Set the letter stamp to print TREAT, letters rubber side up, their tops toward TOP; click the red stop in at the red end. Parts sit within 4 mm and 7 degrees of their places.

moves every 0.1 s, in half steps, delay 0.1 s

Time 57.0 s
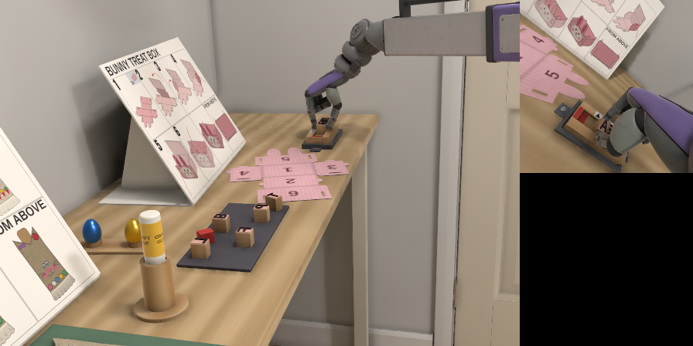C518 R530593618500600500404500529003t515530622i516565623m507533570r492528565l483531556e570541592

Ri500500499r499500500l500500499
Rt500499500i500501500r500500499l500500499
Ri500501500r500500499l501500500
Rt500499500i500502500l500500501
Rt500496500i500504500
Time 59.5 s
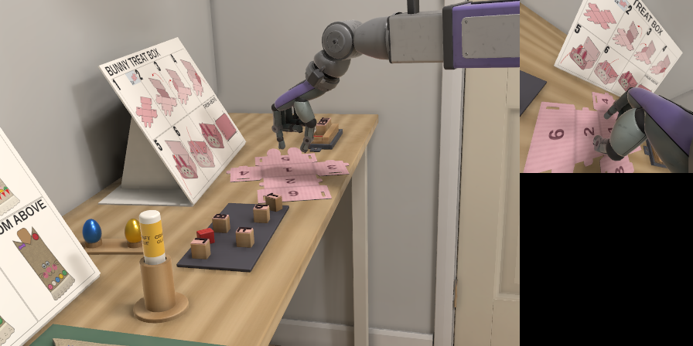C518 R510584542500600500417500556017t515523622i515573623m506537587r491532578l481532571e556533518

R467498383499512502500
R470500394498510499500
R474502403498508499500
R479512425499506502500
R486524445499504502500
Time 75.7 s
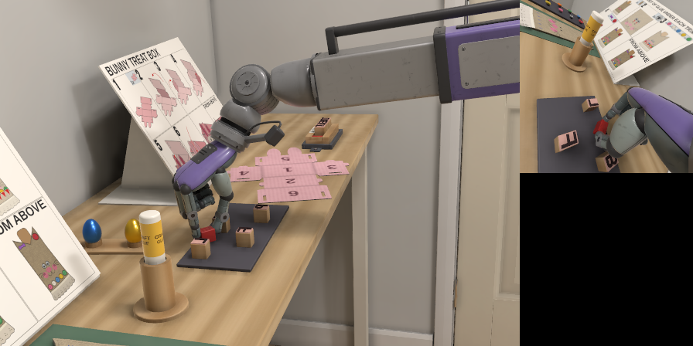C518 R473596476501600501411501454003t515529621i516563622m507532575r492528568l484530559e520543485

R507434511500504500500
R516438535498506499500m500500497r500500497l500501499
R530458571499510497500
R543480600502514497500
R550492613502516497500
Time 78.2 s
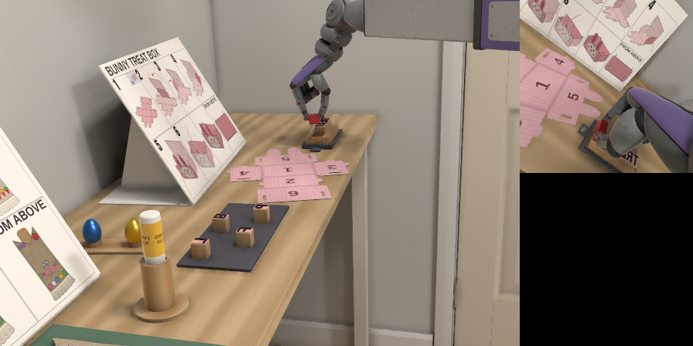C518 R525584605516598493406518528003t515529622i516563622m507532570r492528564l483531557e558529582

R509532519501502498500
R505526508
R503516499
hold
hold
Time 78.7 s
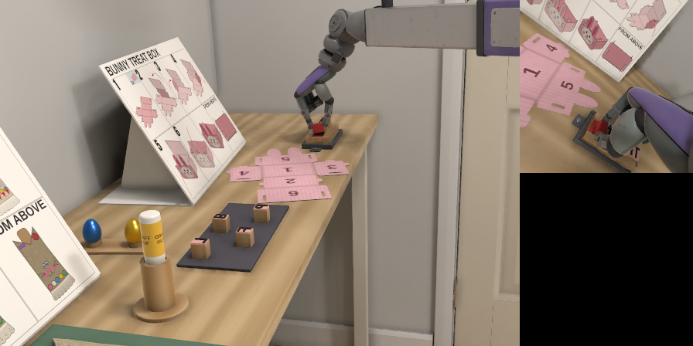C518 R527591609517598493406518529003t515529622i516563622m507532570r492528564l483531557e559535587

hold
hold
hold
R499498497
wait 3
R503498499
R503500502502502501500
R504502505502504501500
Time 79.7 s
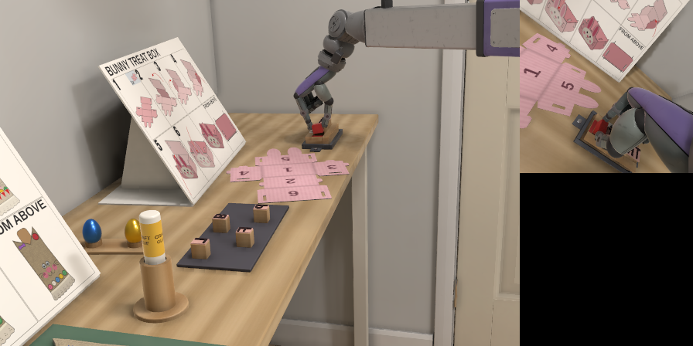C518 R526591608517598493406518529003t515529622i516563622m507532570r492528564l483531557e559535586

R502506504
R499506502
R496504500501500503500
R497502498502500508500
R502502497505500515500
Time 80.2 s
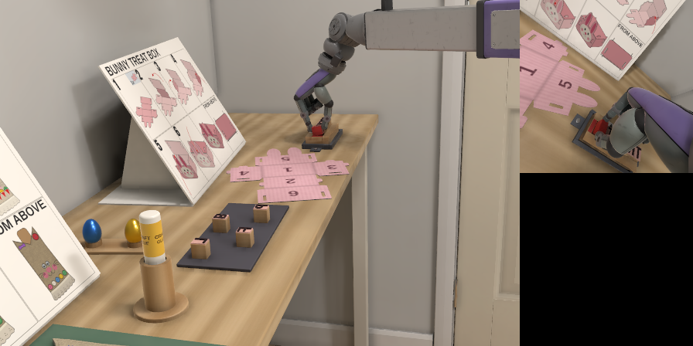C518 R526592609516598493407517531003t515529622i516563622m507532570r492528564l483531557e559536587

R506504494507500520500
R509506493508500521500
R506504494506500517500
hold
hold
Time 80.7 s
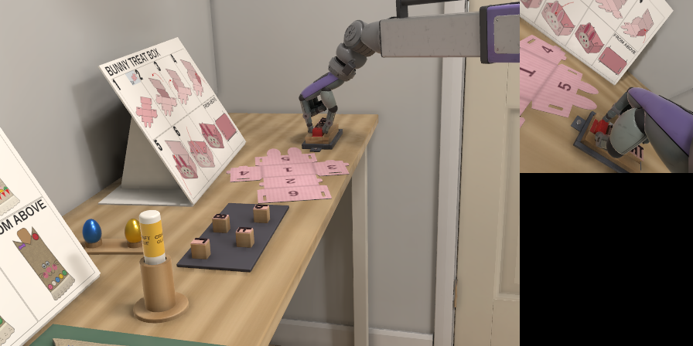C518 R527593609501600499405501532003t515529622i516563622m507532570r492528564l483531557e567541583

hold
R501500498t501508498i501495499
Rt499500500i499500500r500500499
Rt500499500i500501500r500499500
Rt500499500r500500501
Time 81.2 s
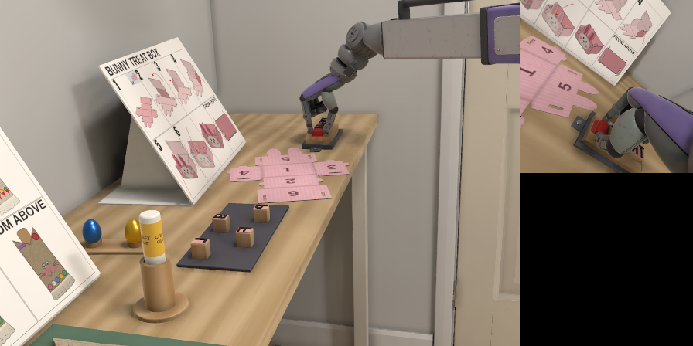C518 R527594609500600498405500532005t515528622i515564622m507532570r492528564l483531557e567541583

R501496498r500501500
Rt501499500i500501500r500501500
Rt500495500i499505501m500500501
Rt501492500i500508501m500500506r499501504l499501504
Rt500495500m500502510r499501506l499500506
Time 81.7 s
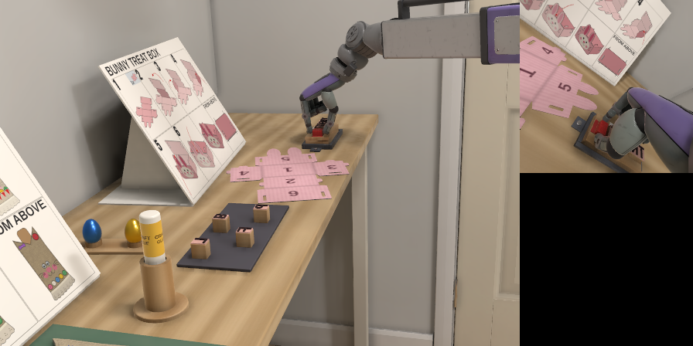C518 R527594608500600498405500532009t515525622i515566623m507532571r493529565l483531557e567541582

Rt500499500i500504500m500502507l500500510
R503496499t500502500m500501504r500500506l500500506
R503490499m500501503r500500505l500501504
R503482499m499501503r500501503l500501502
R505480499m499501503r500501502l500501502
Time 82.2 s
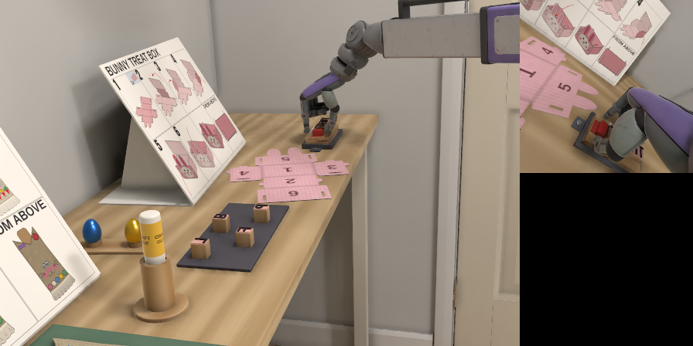C518 R527593608500600498405500532016t515522622i515573623m507533580r492529575l482532566e567540583

R511482497500498500500m500501503r500501502l500500504
R525488494m500501503
R536494491503496499500m500501503l500500502
R533500492m500501502
R522504494
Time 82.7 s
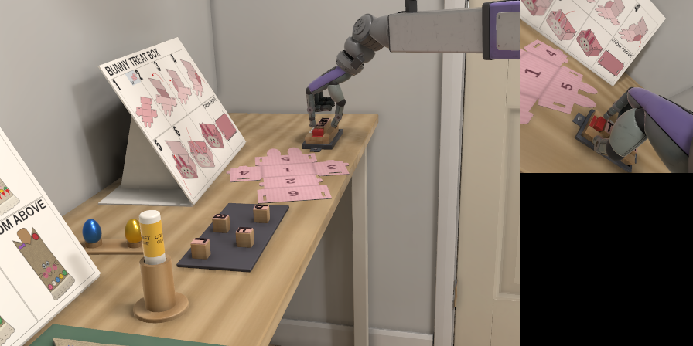C518 R531590608500600499405500530017t515522622i515573623m506535585r492531578l482532570e572538581

R511508497m500501501
R504508498
R501508498
R500512500
R500514500i500499499
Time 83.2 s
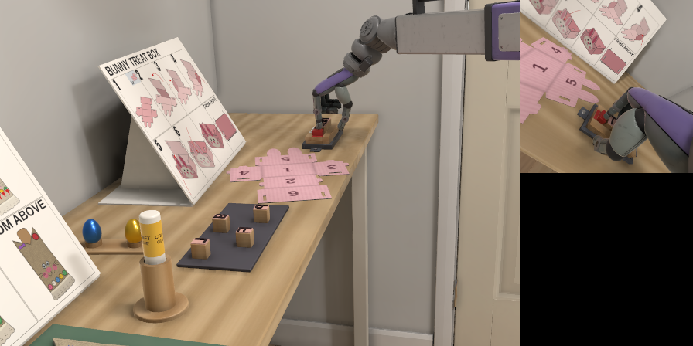C518 R534591607500600500404500529018t515522622i515573623m506536587r492531578l482532570e574539581

R502516501
R502516501
hold
Ri500499500
hold
R502512501
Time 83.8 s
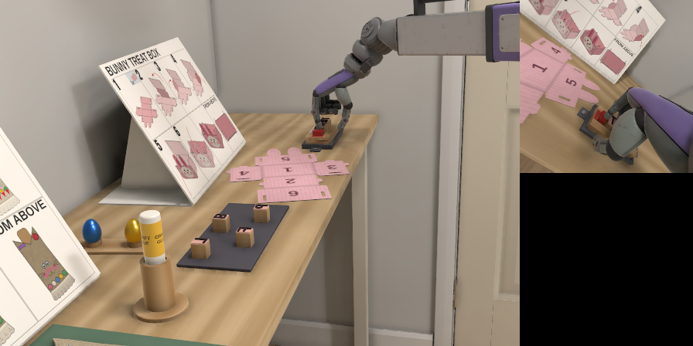C518 R534591607498600500404498529018t515522622i515573622m506536587r492531578l482532570e574540581

R500502500i500498501
R501486498
R501466498
R499446497i501500500
R499432497i500501500
R501424505
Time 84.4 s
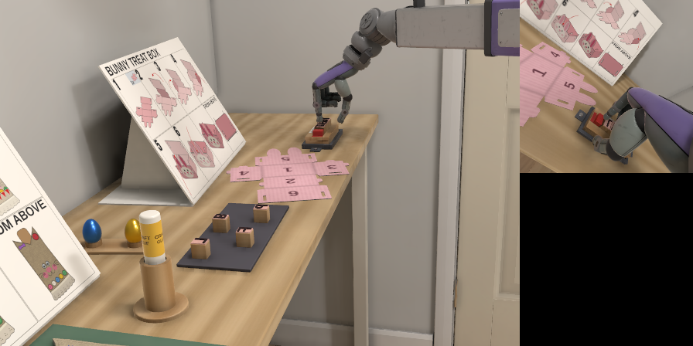C518 R534585607500600500404500529017t515522622i515571623m506536587r492531578l482532570e574534580

R506432529
R509444556
R510462569
R511474567
R512480558
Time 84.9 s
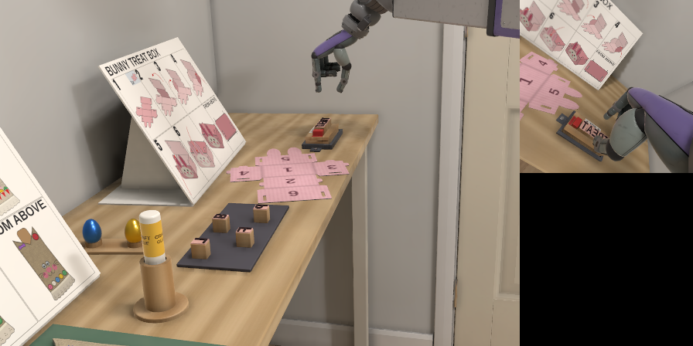C518 R535570616500600499404501529017t515522622i515572623m506536587r492531578l482532570e574520590

R509482552
R505486538
R505488531
R506492522
R504494514
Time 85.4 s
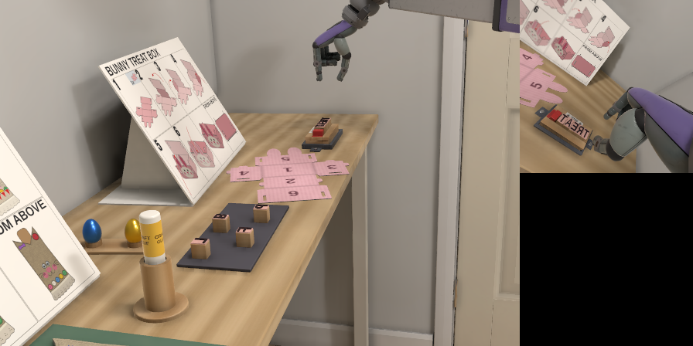C518 R537566629500600499404501529017t515522622i515572623m506536587r492531578l482532570e575517602

hold
hold
hold
R501498498
hold
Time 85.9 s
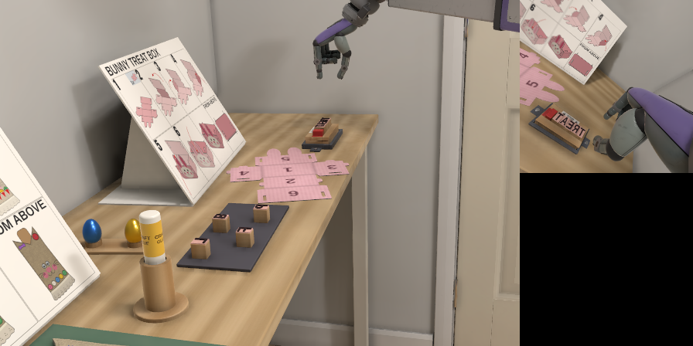C518 R537566631500600499404500529017t515522622i515572623m506536587r492531578l482532570e575517604

hold
hold
hold
hold
hold
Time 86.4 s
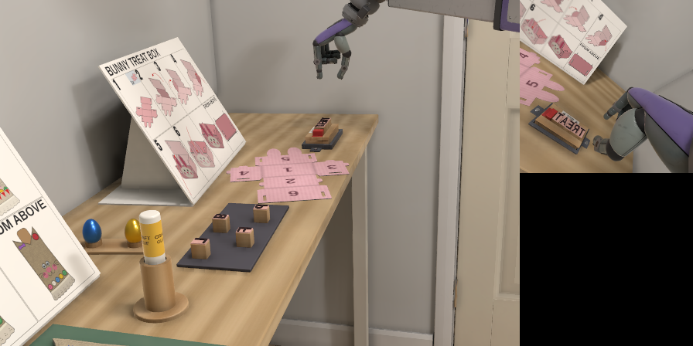C518 R537566631500600500404500529017t515522622i515572623m506536587r492531578l482532570e575517604

done
